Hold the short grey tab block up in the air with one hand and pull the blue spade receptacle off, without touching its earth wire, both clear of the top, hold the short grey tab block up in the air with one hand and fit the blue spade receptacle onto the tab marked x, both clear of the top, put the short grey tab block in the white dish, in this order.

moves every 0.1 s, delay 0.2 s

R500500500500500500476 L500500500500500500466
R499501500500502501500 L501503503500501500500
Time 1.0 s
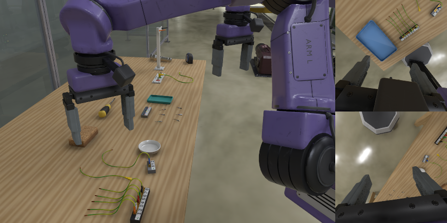C527 R550560436500600500414500449094e634511440 L473568364500600500586500551094e556500370

R496502499499506503500 L503508509501502500500
R492504498499511506500 L506518518503504501500
R488506498498516509500 L509528529504506502500
R486508498497519511500 L512537538505508502500
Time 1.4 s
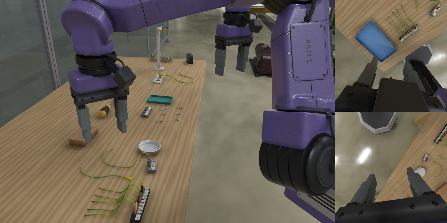C527 R549561436497600500411497454070e634512441 L474571367500600501587500549060e556501371

R484509498496521512500 L514542544506509502500e506501503
R484509497495521513500 L515545547507509502500e503501502
R483508497495521513500 L516546548507510502500
R484508496494521512500 L516546548507510503500
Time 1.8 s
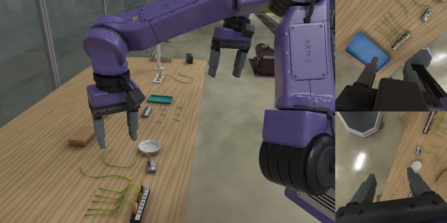C527 R544564435484599498404484476070e636513444 L478584380498600507591499540060e558502373

R484508497493521512500 L516546548507510503500
R484508498492521512500 L516546548508510503500e486501502
R484508497492520512500 L516546548508510502500e481502502
R484507497491520512500 L515545546507510502500
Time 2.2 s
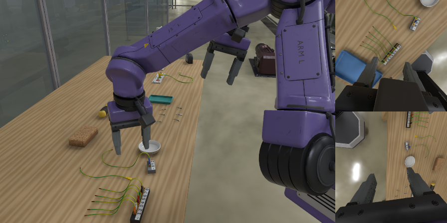C527 R538567434470595497405470501070e638515447 L483600396496599515596499530060e557503376

R484507496490520512500 L514542544507509502500
R484507497489520512500e505503506 L513539541506508502500
R484507497488519512500e504502505 L512535537506507502500
R486507498489517510500e503502504 L510528530505506502500
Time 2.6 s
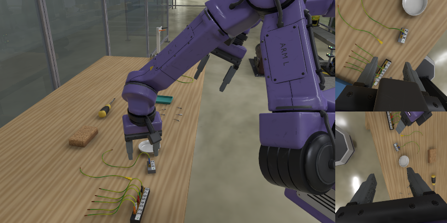C527 R533569433456590496413459527070e640517450 L488615411497597523598499519060e550505378

R489506498491513508500 L508521522504505501500
R492504498494509506500 L505513514
hold
hold
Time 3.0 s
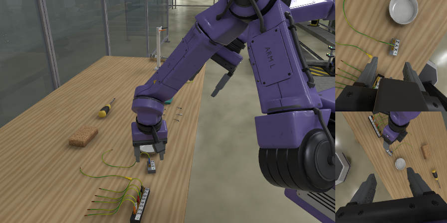C527 R528571433446584495424454545070e640517451 L491623420497596527599500513060e545508381

hold
hold
L499502502501500501460
L498505504
L497510507
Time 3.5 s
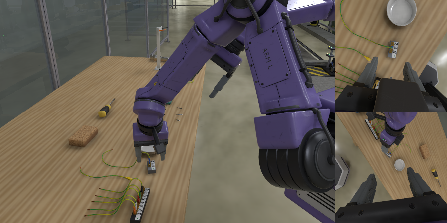C527 R528571432445583495425453547070e640517451 L492623420497596528599500512060e544508381

L497514510
L497517512
L497519513
L498519511
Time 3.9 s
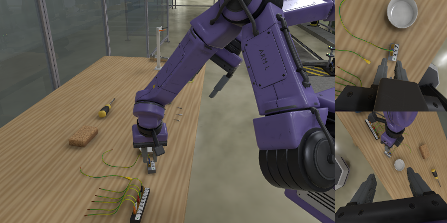C527 R528571432445583495425453547070e640517451 L491627423496596528599500512020e541510383

L498517509
L499513506e494509508
L500510504
L500506502
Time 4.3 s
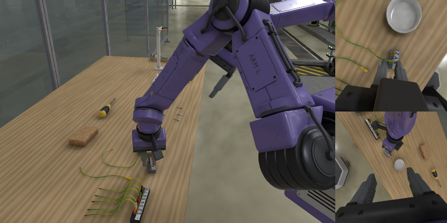C527 R528571432445583495425453547070e640517451 L490633426496596528599500512020e537514386

L501504501
hold
hold
hold
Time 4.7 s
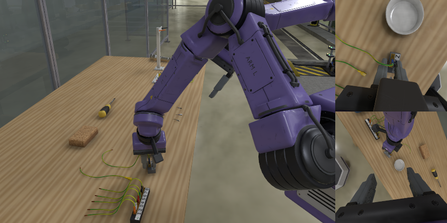C527 R528571432445583495425453547070e640517451 L490635427496596529599500512020e537515387

L500500501
L500498500
hold
L500499499500501500500
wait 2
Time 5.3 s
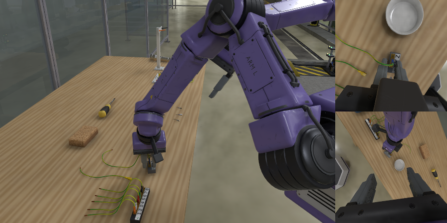C527 R528571432445583495425453547070e640517451 L490635427496596529599500512020e537515387

hold
L500500500500500500480
hold
hold
hold
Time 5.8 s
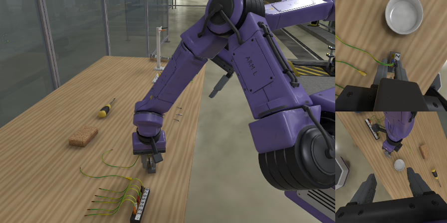C527 R528571432445583495425453547070e640517451 L490635427496596529599500512004e537515387

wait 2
R499500499498502501500 L500496500
R496501499496505503500 L500493500
R493503498493509505500 L500487500
R490505498491511507500 L501481499500500499500
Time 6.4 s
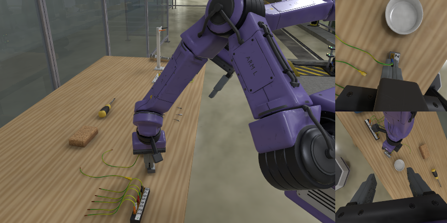C527 R527572432444583494427454549070e640517451 L490634427496596529599500512004e537515387

R489506498489513508500 L501472500500500497500
R488506498488513509500 L501465500500500496500
R488505498488513509500 L501458500501500493500e515486487
R488504498488512509500 L502453500501500491500e512486484
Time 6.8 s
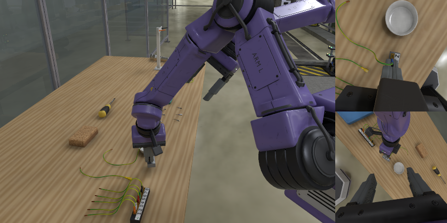C527 R524573432436577494438454564070e640518452 L490626427499596529599498512004e541511384

R489505497487512508500 L503449499501500488500e507485481
R488505497487512508500 L503447500502501487500e501485479
R488505497487511508500 L503448499502501485500e494487478
R488506498486511509500 L503451500502501484500
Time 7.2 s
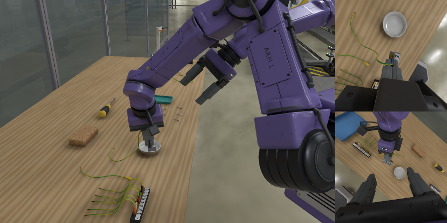C527 R520575431428569493453459579070e639519452 L491609427510595530598486512004e544506378

R488505498486511509500 L503456500502501483500
R489505498485511509500 L504461500502501482500
R488505497485510508500 L504466500502501481500
R488506497485509508500 L504471500503501480500
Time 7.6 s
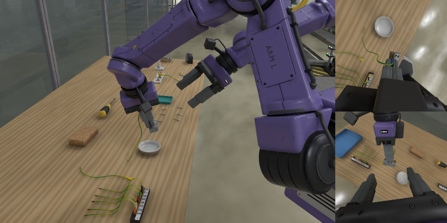C527 R516577430420560492468469589070e638517449 L492594427527591532594468510004e540503371

R488506497485509508500e478470437 L503474500503500481500
R489505498485509508500e476474433 L503477500503500482500
R489503499484509508500e478486447 L503480499502500484500
R489502501485509509500e482497467 L503484500502501486500
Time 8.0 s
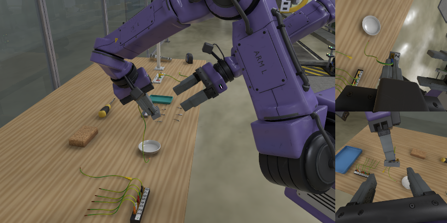C527 R512579429414551491480483596070e631509433 L493585427546582534585448509004e530504365

R491502501487507508500e486502482 L502488501501501490500
R493502501490505506500e490503491 L501492501501501493500
R496501500493503504500
hold
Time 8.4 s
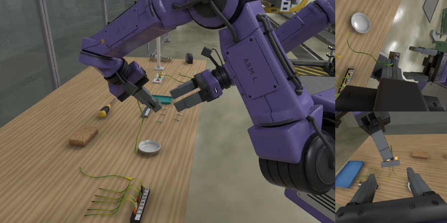C527 R508580429409542491489497599070e626508424 L494580427557574534577437507004e524505362

hold
R500500500500500500500
hold
hold
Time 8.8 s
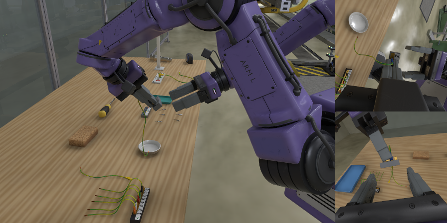C527 R508580429409540491490500600070e625508424 L494580427558573535577436507004e524506362

hold
hold
hold
hold
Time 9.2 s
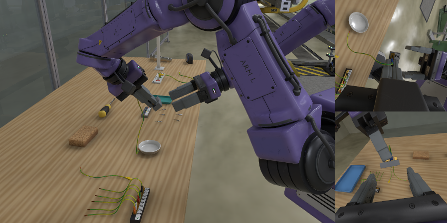C527 R508580429409540491490500600070e625509424 L494580427558573535577436507004e524506362

hold
hold
hold
hold
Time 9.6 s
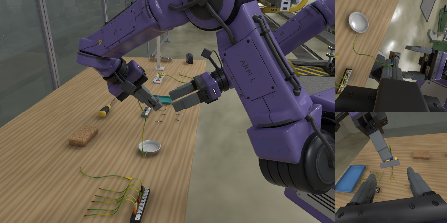C527 R508580429409540491490500600070e625509424 L494580427558574535577436507004e524506362

hold
hold
hold
hold
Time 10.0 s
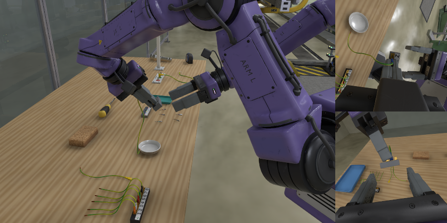C527 R508580429409540491490500600070e625509424 L494580427558574535577436507004e524506362

hold
hold
hold
hold
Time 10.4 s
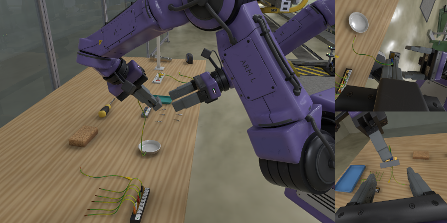C527 R508580429409540491490500600070e625509424 L494580427558574535577436507004e524506362

hold
hold
hold
hold
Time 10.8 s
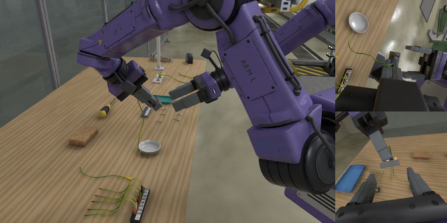C527 R508580429409540491490500600070e625509424 L494580427558574535577436507004e524506362

hold
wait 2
Re503502509
Re505504519
Re507507526
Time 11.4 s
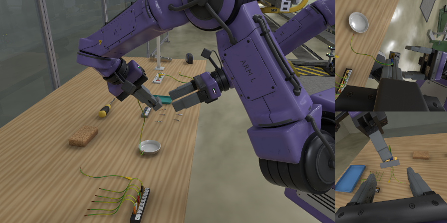C527 R508580429409540491490500600070e625509425 L494580427558573535577436507004e524506362

Re507508527
R500500500500500500494e506509524
R497501499e502508517
R494503499
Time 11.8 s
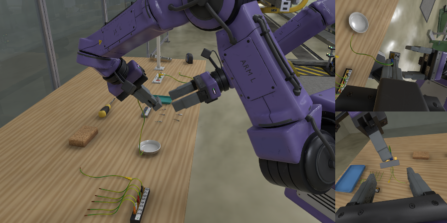C527 R508580429409540491490500600070e627511433 L494580427558574535577436507004e524506362

R488506498501500500500
R483508498
R479509497501500500500
R479509497501500500500
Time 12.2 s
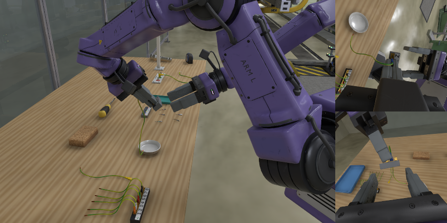C527 R505581429409540491490500600064e625514435 L494580427558574535577436507004e524506362

R481508498
R485507498
R489505499
R493503499
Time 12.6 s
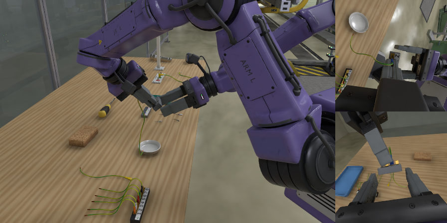C527 R498585428409540492490499600064e619518433 L494580427558574535577436507004e524506362

hold
hold
R500500500
R500500500500500500460
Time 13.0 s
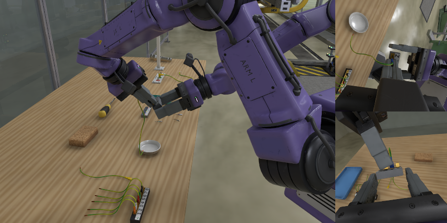C527 R496586428409540492490499600064e617519433 L494580427558573535577436507004e524506362

R500500500500500500460
R500500500500500500460
R500499500500500500490
R500499500500499500490
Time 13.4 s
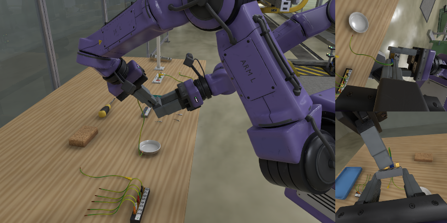C527 R496586428409540492490499600049e617519433 L494580427558574535577436507004e524506362

R500499500500499500490
hold
R500500500
hold
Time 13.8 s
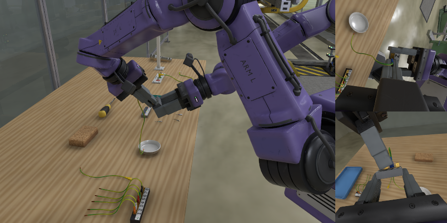C527 R496586428409540491490499599049e617520434 L494580427558573535577436507004e524506361

hold
hold
hold
hold
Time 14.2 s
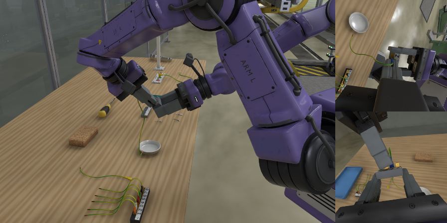C527 R496586428409540491490499599049e617520434 L494580427558574535577436507004e524506361

L499497500
L497494500
L496492499500499500500
L495491499500500500500
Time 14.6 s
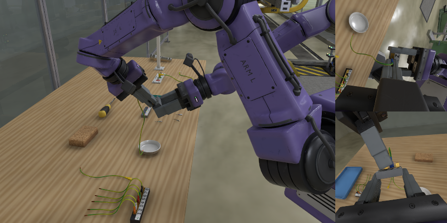C527 R495585428409540491490499599049e617520434 L494579427558574535577436507004e523506361

L495492500497503499500
L495493501494505499500
L496494501498502500500
L497496500505496501500e505496495
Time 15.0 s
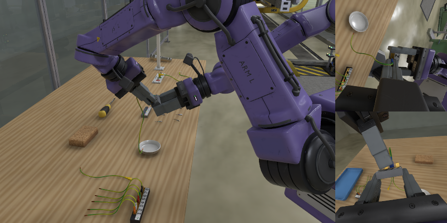C527 R495584428408539491490498599049e617520434 L493578427560574530576436507004e522507362

L498495498509492501500
L498495497509492501500
R504505499500501498500 L497495498504496501500
L496495500499501500500
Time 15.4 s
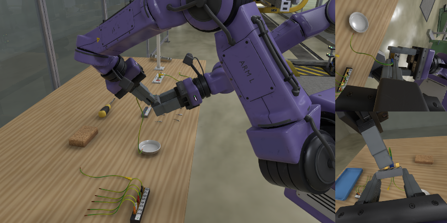C527 R495584428408538490489498599049e618520435 L493578426558573537576436507004e524505361

L495495502494505500500
L495494502493507499500
L496495501497502500500
L497495499504496501500
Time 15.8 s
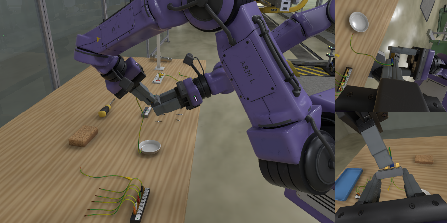C527 R495584428408539492490498599049e617519433 L493578427560574531576436507004e523507362

L498496498510492502500
L498495497511491502500
L497495498505496501500
L496495500498502500500
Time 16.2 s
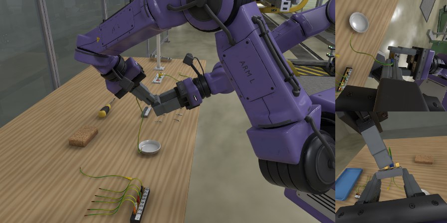C527 R495584428408539491489498599049e617520434 L493578426557573538576436507004e524505360

L495495502493507499500
L495495503492507499500
L496495501497502500500
L497495499504496501500
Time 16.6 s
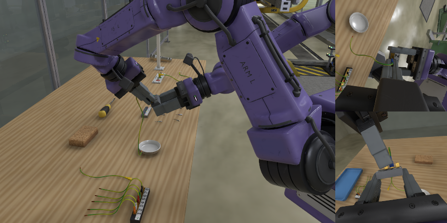C527 R495584428408539492490498599049e617519433 L493578427560574531576436507004e522507362

L498495498509492501500
L498495497511491501500e508490487
L497495499505496501500e504495495
L496495500499501500500
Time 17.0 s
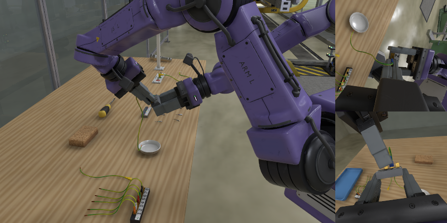C527 R495584428408539491489498599049e617520434 L493578426558572538576436507004e523505360

L496495501496503500500
hold
hold
hold
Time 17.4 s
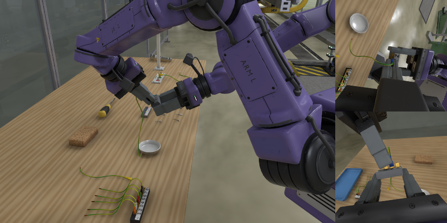C527 R495584428408539491490498599049e617519433 L493578427558573535576436508004e523506361

hold
hold
hold
hold
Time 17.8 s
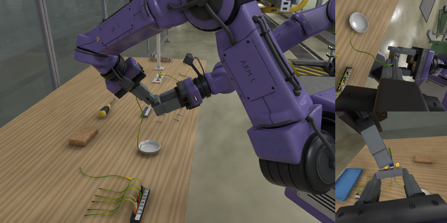C527 R495584428408539491490498599049e617519433 L493578426558573535576436508004e523506361

L496495500501500500500
L496495501498502500500
L496495501496504500500
L496495501499501501500
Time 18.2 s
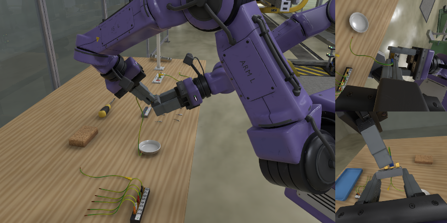C527 R495584428408539491490498599049e617519433 L493577426559574533576436507004e523506361

L497496500505496501500
L498496498510492501500
L498495497511491501500
L497495498505496501500
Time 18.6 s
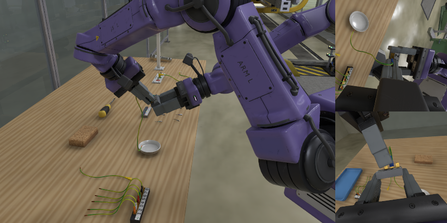C527 R495584428408539491490498599049e617520434 L493578427558573535576436507004e523506361

L496495500498501500500
L495495502493506499500
L495495503492507499500
L496495501497502500500
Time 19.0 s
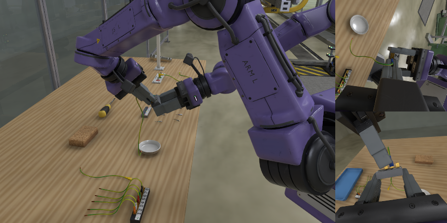C527 R495584428408539491490498599049e617519433 L493577426558573536576436507004e523506360

L497495499504496501500
L498495497510492502500
L498495497511492502500
L497495498505496501500e504496494
